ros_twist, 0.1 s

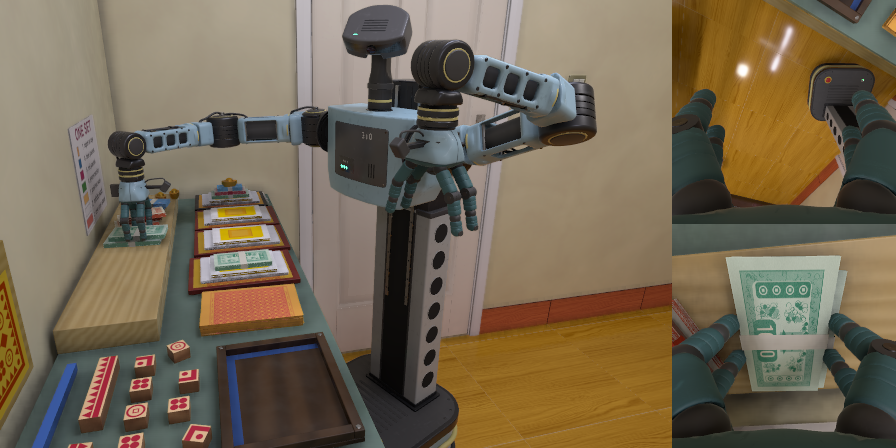R 580 -340 28, 0 0 -100, 48 88 0, 74, tips 19 -45 131, 19 45 131, -19 45 131, -19 -45 131. L 367 435 235, 0 0 -100, 0 -100 0, 112, tips 19 66 131, 19 -66 131, -19 -66 131, -19 66 131. Base. Camera 933 881 472, -60 -72 -34, -77 64 1

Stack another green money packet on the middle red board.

right_twist: {linear: {x: -0.042, y: 0.005, z: 0.140}, angular: {x: 0.00, y: 0.00, z: 0.00}}
right_gripper: {position: 0.059}
right_thumb: {thumb_x: 0.000, thumb_y: 0.042, thumb_z: 0.000}
right_index: {index_x: 0.000, index_y: -0.056, index_z: -0.001}
right_middle: {middle_x: 0.000, middle_y: -0.061, middle_z: 0.000}
right_ring: {ring_x: 0.000, ring_y: 0.049, ring_z: -0.001}
left_twist: {linear: {x: 0.000, y: 0.000, z: 0.000}, angular: {x: 0.00, y: 0.00, z: 0.00}}
left_gripper: {position: 0.112}
left_thumb: {thumb_x: 0.000, thumb_y: 0.000, thumb_z: 0.000}
left_index: {index_x: 0.000, index_y: 0.000, index_z: 0.000}
left_middle: {middle_x: 0.000, middle_y: 0.000, middle_z: 0.000}
left_ring: {ring_x: 0.000, ring_y: 0.000, ring_z: 0.000}
cmd_vel: {linear: {x: 0.000, y: 0.000}, angular: {z: 0.00}}
